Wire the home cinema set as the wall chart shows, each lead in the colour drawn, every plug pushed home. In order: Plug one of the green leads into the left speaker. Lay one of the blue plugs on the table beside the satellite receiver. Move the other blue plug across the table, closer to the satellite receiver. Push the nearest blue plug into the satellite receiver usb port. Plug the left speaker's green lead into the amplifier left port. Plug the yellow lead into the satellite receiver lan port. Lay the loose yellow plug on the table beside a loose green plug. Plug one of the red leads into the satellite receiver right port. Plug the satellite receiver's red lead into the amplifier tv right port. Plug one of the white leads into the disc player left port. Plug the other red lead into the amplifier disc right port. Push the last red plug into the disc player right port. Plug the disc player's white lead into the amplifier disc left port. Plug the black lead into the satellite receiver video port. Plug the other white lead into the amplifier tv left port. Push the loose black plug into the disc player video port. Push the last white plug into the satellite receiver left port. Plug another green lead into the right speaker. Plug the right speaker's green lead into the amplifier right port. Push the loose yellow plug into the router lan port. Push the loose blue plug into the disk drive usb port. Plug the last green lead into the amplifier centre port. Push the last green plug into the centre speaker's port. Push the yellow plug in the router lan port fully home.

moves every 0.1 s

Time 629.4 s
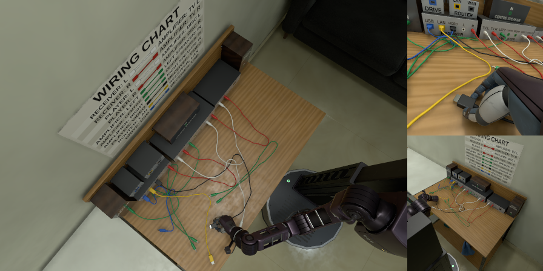C575 R514806223452586484468500595008t513524604i513553605m506536561r492534554l482533548e607783227

R501495499t500511497m500500497l501500498
R501490499t500510497i502490497m500500497r500500498
R501487500t500507498i501493498r500500498l500500498
R501486500t501506499i501495499m500500497r500500498e500497491
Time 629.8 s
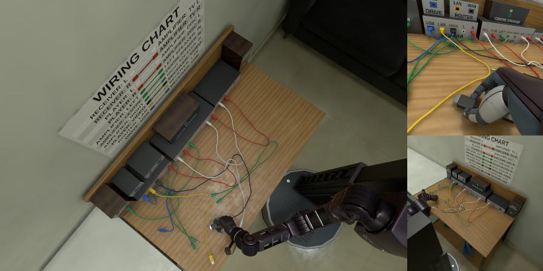C575 R514803223453587484467500595008t513524604i513553605m506536557r492534552l483533546e606783226

R501486500l500501499e501496487
R501491499m500501499r500501499
hold
hold
hold
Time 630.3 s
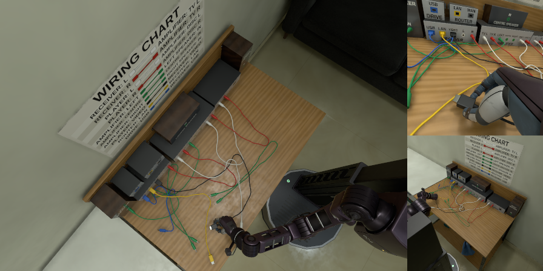C575 R514799223453587484467500595009t513524605i513554606m506537555r492534550l482534545e606782223

hold
R501491500t500507498i500492498e500496492
R501481500r499501499e500493483
R501471499i501492498l500500499e498488475
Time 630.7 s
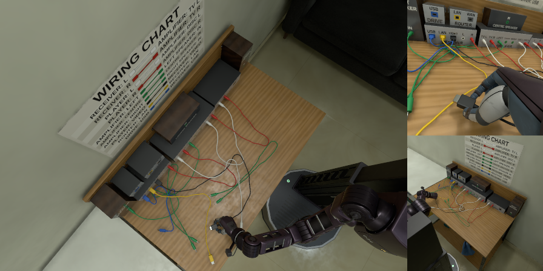C575 R514794223453587484467500595009t513524604i513554606m506537555r492535550l482534545e606780219

R501465500e496484470
R501463500t501508498m500500499r500500499e495481469
R501467500i501491498e494481473
R501479500t501507498i501492498e496488484
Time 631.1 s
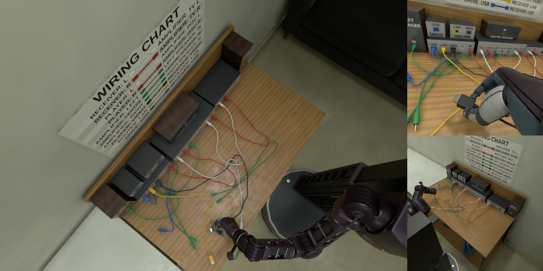C575 R514779223453587483467500594008t513524604i513553606m506537555r491535549l482534544e604773207

hold
R501499500
Rt500507498
hold
B494499500
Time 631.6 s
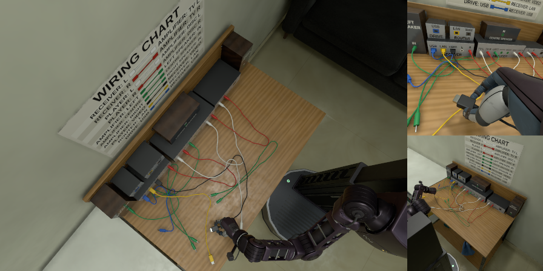C575 R514779223453587484467500595009t513524604i513553606m506537555r491535549l482534544e604772205

B484496500
B473494500
B463491501
B453489501
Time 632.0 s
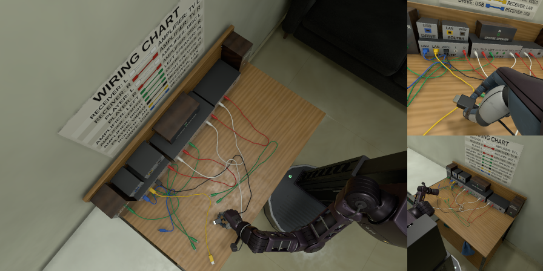C575 R518779233453587484467500595009t513524604i513553606m506537555r491535549l482534544e609772216

B446488501
B441487501
B439486501
B437486501
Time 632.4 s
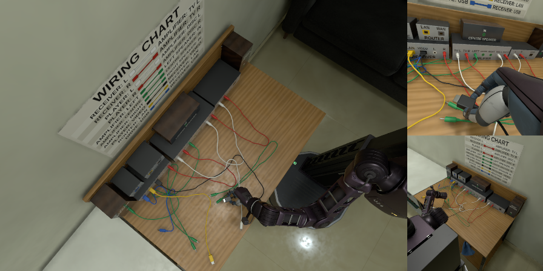C575 R530779256453587484467500594009t513524604i513553606m506537555r491535549l482534544e620772239

B438486501
B441486501
B446488501
B453490501
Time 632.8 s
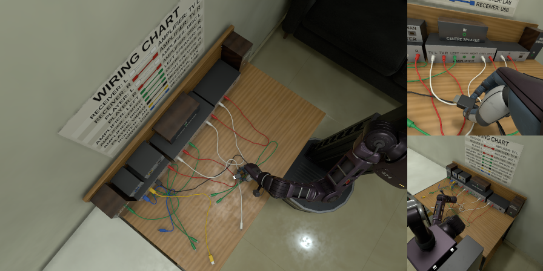C575 R541779280453587483467500594009t513524604i513553606m506537555r491535549l482534544e631772263

B462492500
B472493500
B482496500
hold
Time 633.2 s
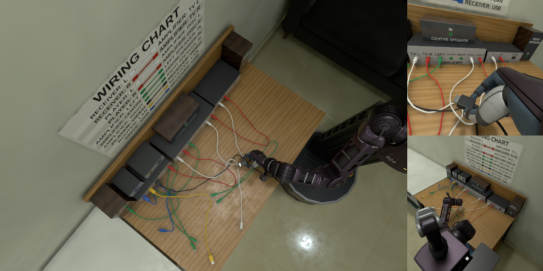C575 R546779292453587483467500594009t513524604i513553606m506537555r491535549l482534544e636772275

hold
hold
hold
hold
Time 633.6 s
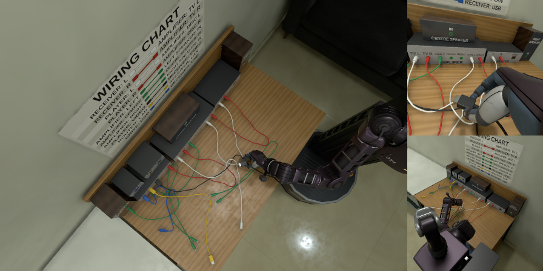C575 R546779291453587484467500594009t513524604i513553606m506537555r491535549l482534544e637772275

hold
hold
hold
hold
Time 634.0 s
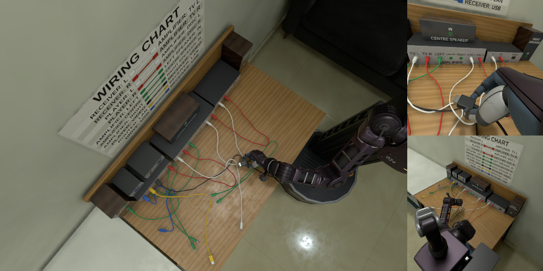C575 R546779292453587483467500594009t513524604i513553606m506537555r491535549l482534544e637772275

R502495509500502500500
R503490520500504500500e496496497
R504485530500506500500e493492493
R506482538500509500500e489490492
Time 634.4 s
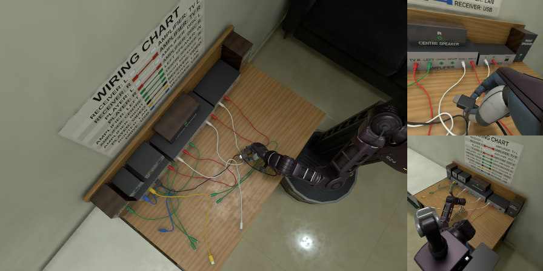C575 R547774302452587486473500596009t513524604i513553606m506537555r491535549l482534544e635770274

R507480545500512500500e484488494
R506481549500514500500t501509498i502491497e479487497
R507484551501515500500t501510498i502490497m500500499r500501499l500501499e477489502
R507489552501516500500t501512497i502488496e476492508
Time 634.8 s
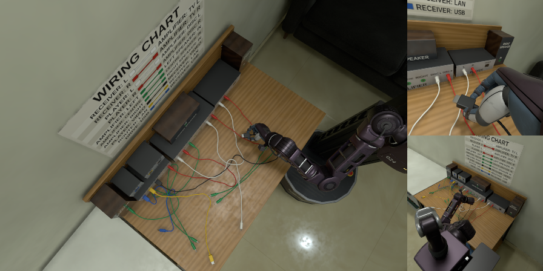C575 R550767324450587497494500600008t513524604i513553606m506537554r492536548l482535544e626765273

R507493554501517500500t501513496i501487496r500501498e475490508
R506497554500517500500t501512497i501489497m500501499e473483503
R507501554500518500500t501513496i502487496e471477500
R507504553501518500500t501514496i502485495e470474502
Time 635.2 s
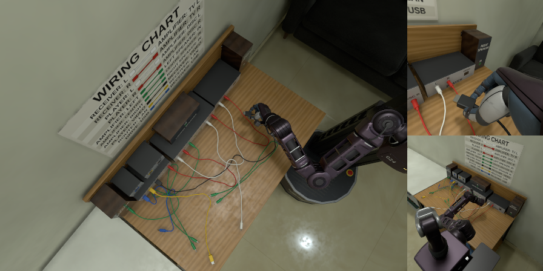C575 R552767347451587509520501598008t513525604i513553606m506538553r492536547l482535543e615758275

R507512551501517500500i503484494e474482511
R506521548501517500500e480497522
R505529545501517500500t501515496
R505534541501516500500i502486495
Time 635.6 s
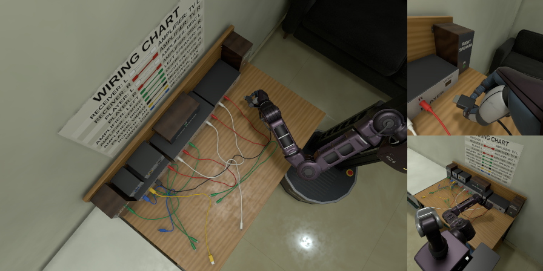C575 R555777368455587521543500590008t513524604i513552605m506538553r492536547l482535543e606755283

R504536540501515501500
R502536539500513501500
R495534536500511500500
R489529531500509500500
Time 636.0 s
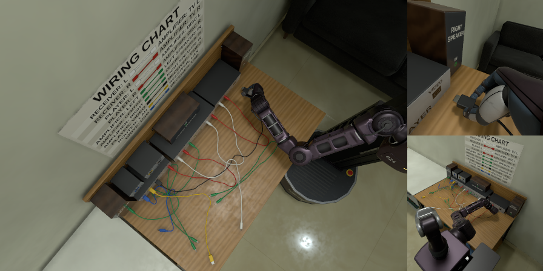C575 R554793385460587529559500581008t513524605i513552605m506538553r492536547l482535543e602760298

R486522523500506500500
R485514515
R491506507
hold
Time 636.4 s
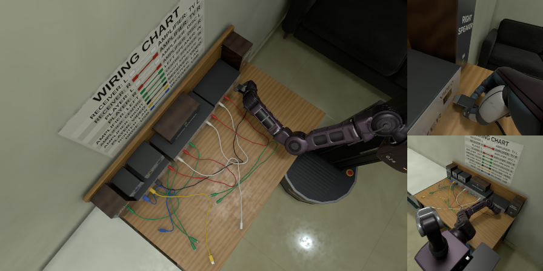C575 R549798391461587531562500578008t513524605i513552605m506538553r492536547l482535543e599760309

Rt502513496i502488496
Rt501509498i501492498
Rt501507498i501494498
Rm500499501r500500501
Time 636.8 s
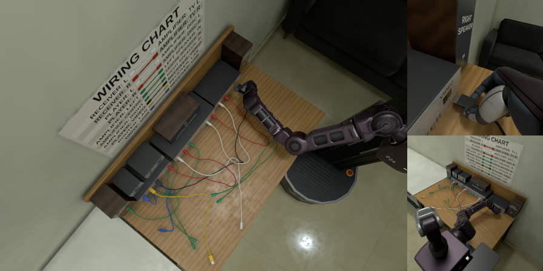C575 R549798391461587531562500578009t513524605i513553606m506538553r492536547l482535543e599760309

R500500499l500500501
hold
hold
hold
R498499502500499501500
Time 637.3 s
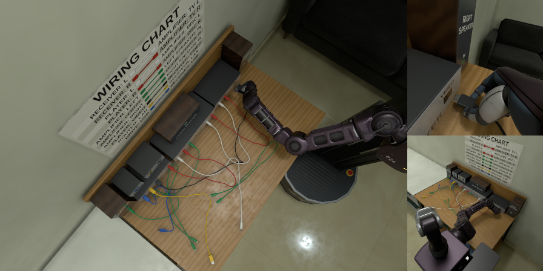C575 R548798391461587531562500578008t513524604i513554605m506537554r492536548l481535544e599760309

R496499505499498501500
R497499504
R499499501499499500500
hold
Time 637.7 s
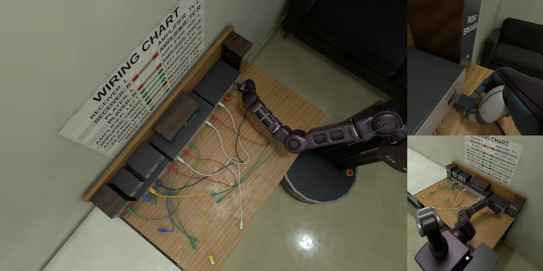C575 R547798392460587529560502580008t513524604i513554605m506537554r492536548l481535544e598759311

hold
R500500500
R499500500
R498500501
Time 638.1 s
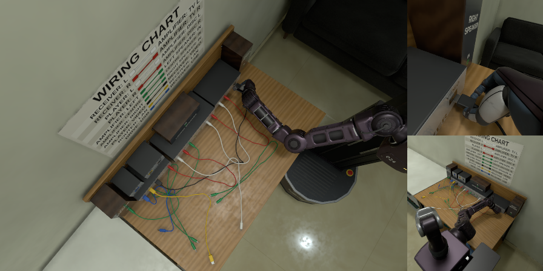C575 R546799392460587529560502580008t513524604i513554605m506537554r492536548l481535544e598759311

R498499501
R498499502
R498499502
hold
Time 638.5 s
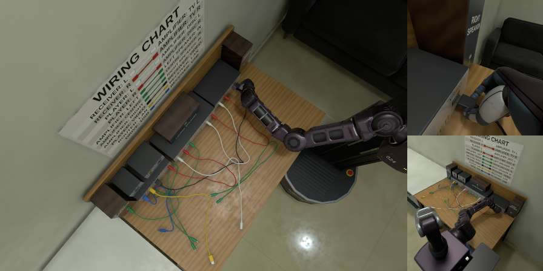C575 R545798393460587529560502580008t512524604i513554605m506537554r492536548l481535544e597758312

Rt501509498i501491498
Rt502510497i502489497
Rt502511497i502488497r500500499l501500499
Rt503515495i503485495m500500499
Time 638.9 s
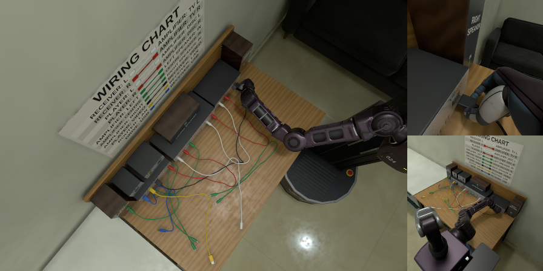C575 R545798393460587529560502580008t512525604i513554606m506537554r492536548l482535544e597758313

R498500500t503518494i503481493l500500499
R497500500
R497499500i503480493
hold
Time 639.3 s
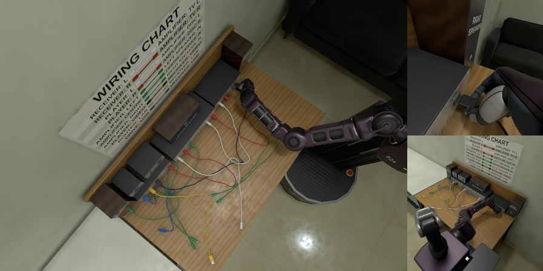C575 R545798393460587529560501580007t511526604i513554606m506537553r492536547l481535543e597758313

hold
hold
R497500500t505522491i505475489
R495500500t505523491i505474489
hold
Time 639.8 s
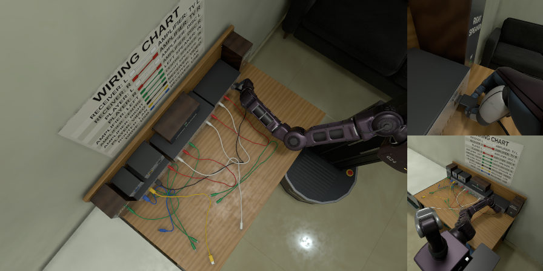C575 R545798393460587529561501579006t511527603i513554606m506537553r492536547l481535543e597758314

R496500501
hold
hold
hold
R496500501t506526489i506471486
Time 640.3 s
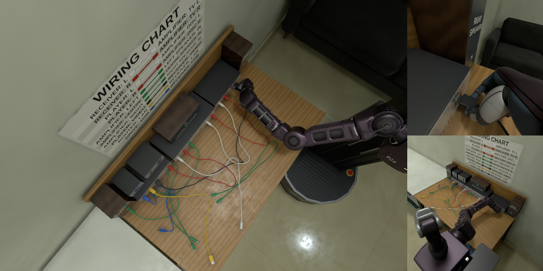C575 R544798393460587529561501579006t511527604i513554606m506537553r492536547l481535543e596758314

R494501501t506528487i506469484
Ri507468484
Rt507528487
hold
hold
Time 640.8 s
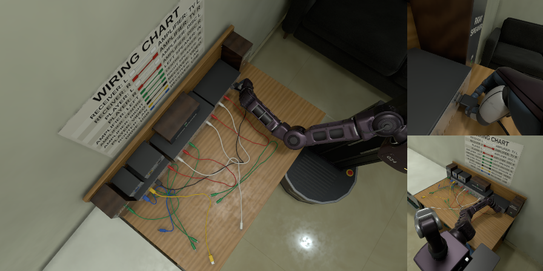C575 R544798393460587529561501579006t511527603i512554606m506537553r492536547l481535543e596757315

R494500501
R493500501
R493501501
hold
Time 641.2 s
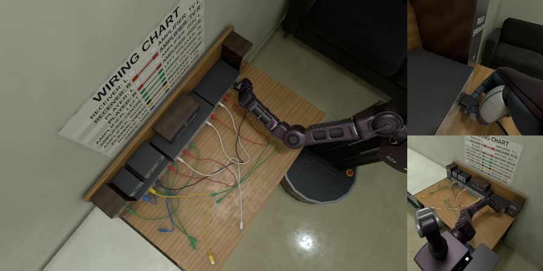C575 R543798394460587529561501579006t512527604i512554606m506537553r492536547l481535543e596757315

hold
hold
R496501501
R495501502t507529486i507467483
hold
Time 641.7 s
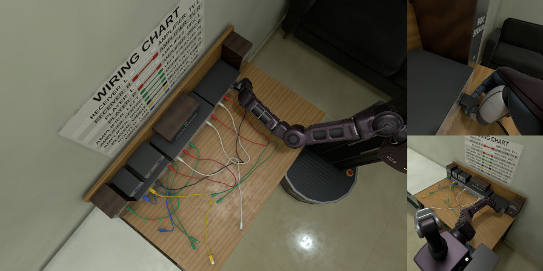C575 R543798394460587529561501579006t511527603i512554606m506537553r492536547l481535543e596757316

R496501502
hold
hold
R499501501t506522491i505474489
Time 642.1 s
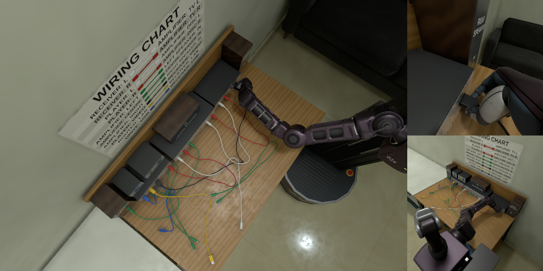C575 R543798394460587529561501580006t511527603i512554606m506537553r492536547l481535543e596757316

R501501500501499501500t502508498i501491498
R502501500t500499500i500501500
R503501499501500500500t500497500i500503500
R503498498t500496500i500505500
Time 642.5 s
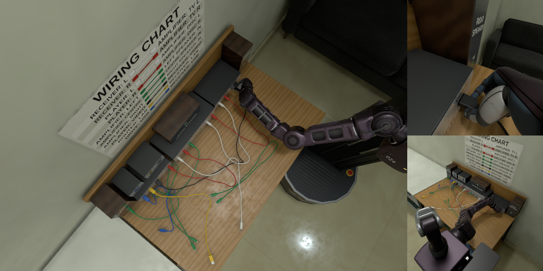C575 R543799394460587529560501580010t511524604i512557606m506537553r492536547l481535543e597758314

R504494497t501491500i500508499m500499504r500500501l501498502
R507488496i500506499m500500505r500498505l501498503
R509484493t501495501i500502500m499500505r500499504l501499505
R511480491m499500505l500500503
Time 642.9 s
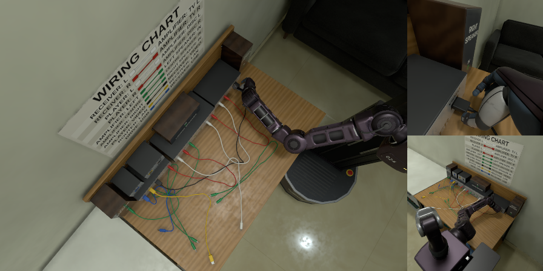C575 R546793392460587529560501580021t512516604i512563605m505537558r492535551l482533547e597758310

R511477491i500499500m499500504r500500502l500500502
R508485495m500500502l500500501
R504495498m500500502r500500502l500500501
Rr500500502l500500501
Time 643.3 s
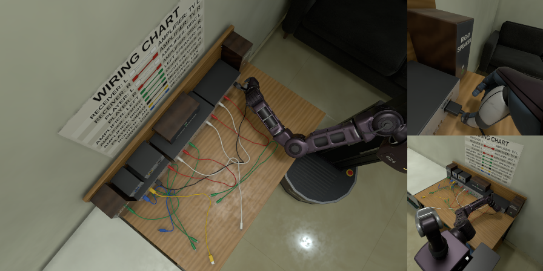C575 R549788390460587530560501580020t512516605i512562605m505536561r492535553l482533548e597756306

Rl500500501
R501499498501500500500t500506500i500495500r500499502l501500502
R500498490
R500498480500498500500t500506500i500495500
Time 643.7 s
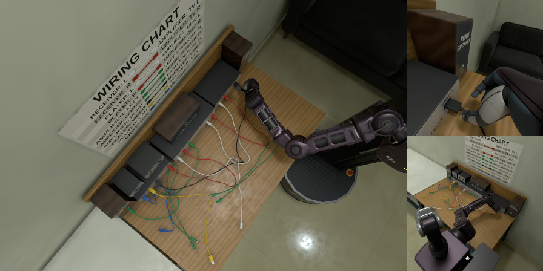C575 R549788387460586530560500580013t512521605i513558605m505536562r492534555l482533550e597757304

R500498468500494500500t501505499i501496499
R500498459500490500500t502515496i502486496m500500498r500500498l500500498
R500497453500486500500t501506499i501494499m500501500r500500499l500500499
R500497450500484500500t501513495i501487496m500500498r500500498l500500498
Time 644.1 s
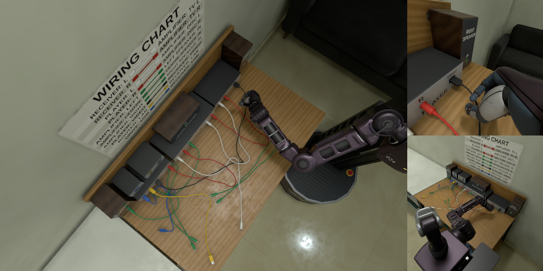C575 R548787369455587523545500589000t514531603i514549603m505537561r492534554l482533549e603758290

R500497450500483500500t499492502i499507502m500500501r500500501l500500501
R500498452500482500500
R499498454500482500500m500500502
R500498456500482500500e526506479
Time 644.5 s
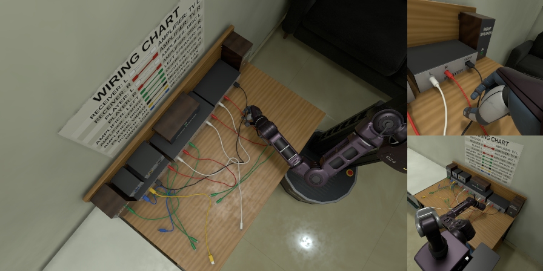C575 R547786348451587510520500598009t513524604i513555605m505537562r492534555l482533550e614759276

R500498458500482500500e528513488
R500499459500482500500t500499500e529519497
R499500460500481500500e528521503
R499500461499481500500e526521508
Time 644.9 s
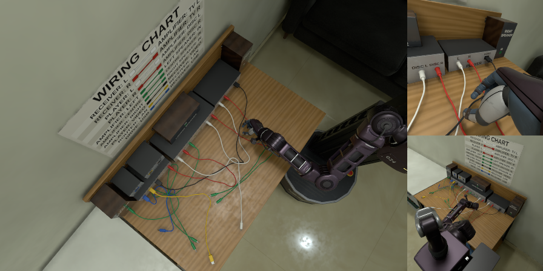C575 R547786329450587497493499600010t513523605i513555605m505537563r492534555l482533550e626766274

R500500462499481500500e523520511
R500499462500482500500e520519514
R499499462500482501500e517518517
R499500463499482501500e513517519
